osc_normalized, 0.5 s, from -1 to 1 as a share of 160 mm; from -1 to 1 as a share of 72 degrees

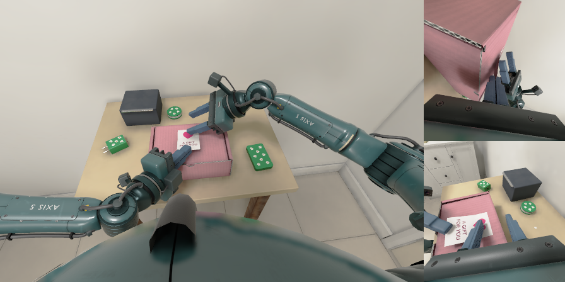R 512 -13 101, 24 79 -57, 97 -18 16, 49. L 414 13 97, 78 -59 -21, 26 0 97, 0. Base. Head -8 50. Camera 106 -11 497, 64 -9 -77, -14 -99 0

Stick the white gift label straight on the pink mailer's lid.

[0.001, 0.000, -0.062, 0.000, 0.000, 0.000, 0.11, 0.000, 0.000, -0.006, 0.000, 0.000, 0.000, 1.00, 0.000, 0.000, 0.000, 0.000, 0.000]
